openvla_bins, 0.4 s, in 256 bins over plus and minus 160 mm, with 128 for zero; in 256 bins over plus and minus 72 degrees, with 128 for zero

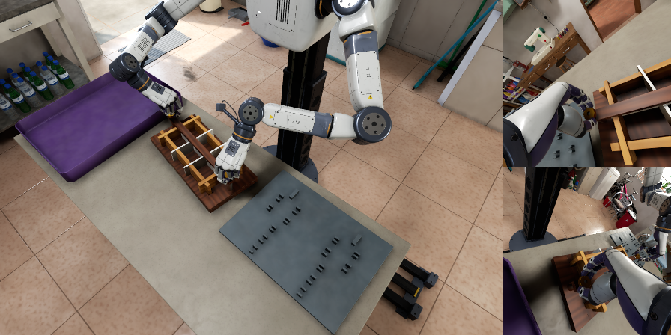R -296 -201 1139, 1 59 80, 99 13 -11, 19, tips 16 29 124, 24 63 125, 7 64 125, -10 40 61, -21 40 55. L -72 20 972, 1 60 80, 60 -65 47, 19, tips 16 -30 124, 24 -64 125, 6 -65 125, -10 -40 62, -21 -40 56. Base. Camera 905, -1 -60 -80

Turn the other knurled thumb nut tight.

128 128 128 128 171 185 12 128 125 129 128 130 128 127 129 128 128 128 126 127 128 126 128 128 129 129 170 186 11 127 128 128 128 128 128 128 128 128 128 127 126 128 128 126 128 128 128
